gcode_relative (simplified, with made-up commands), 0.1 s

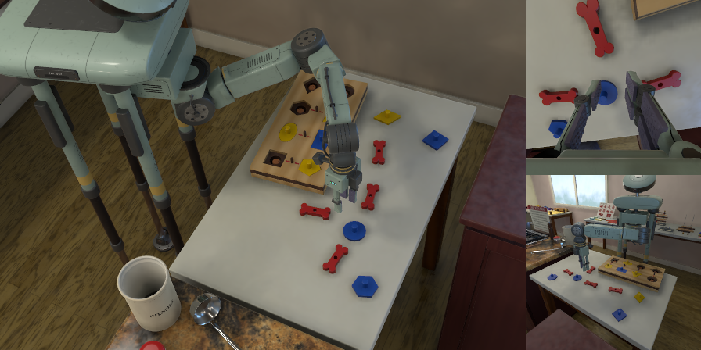R 682 -222 82, -1 1 -100, 43 90 0, 36. Base. Camera 850 -1255 1501, -22 59 -78, 97 22 -10

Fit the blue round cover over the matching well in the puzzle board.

G91 G1 X7.9 Y-9.8 Z-5.2 A-0.4 B0.0 C-0.7 S35.6
